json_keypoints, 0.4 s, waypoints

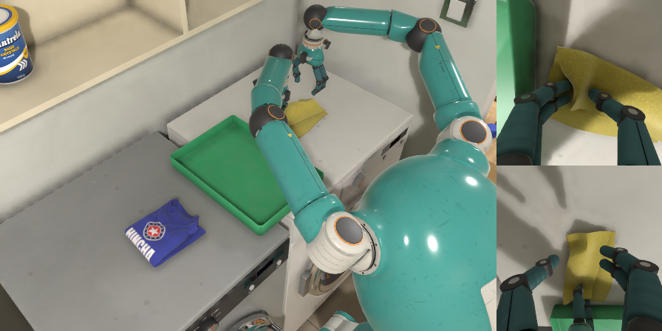R 611 -210 94, 4 1 -100, -99 -10 -4, 60, tips 0 -39 145, 12 38 146, -12 39 147. L 598 -57 26, 0 7 -100, 23 -97 -7, 26, tips 0 22 145, 12 -21 146, -12 -21 147. Base. Camera -213 726 1003, 53 -44 -72, -65 -76 -1
{"right": {"points": [606.1, -210.4, 213.9, 650.5, -205.9, 95.5, 570.7, -213.6, 92.4], "thumb": [0.0, -38.8, 145.3], "index": [11.5, 38.1, 146.4], "middle": [-11.5, 38.9, 147.1]}, "left": {"points": [597.7, -66.1, 145.8, 603.6, -79.8, 24.4, 592.8, -34.7, 27.8], "thumb": [0.0, 22.3, 145.4], "index": [11.5, -21.5, 146.5], "middle": [-11.5, -21.2, 146.6]}, "base": [0.0, 0.0, 0.000]}

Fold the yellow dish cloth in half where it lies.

{"right": {"points": [606.0, -210.4, 213.9, 650.7, -205.9, 95.5, 570.4, -213.6, 92.4], "thumb": [0.0, -38.6, 145.3], "index": [11.5, 37.8, 146.3], "middle": [-11.5, 38.5, 147.0]}, "left": {"points": [598.0, -68.9, 145.8, 602.2, -75.3, 25.0, 594.8, -44.5, 27.3], "thumb": [0.0, 14.3, 145.4], "index": [11.5, -13.9, 146.5], "middle": [-11.5, -13.2, 146.6]}}
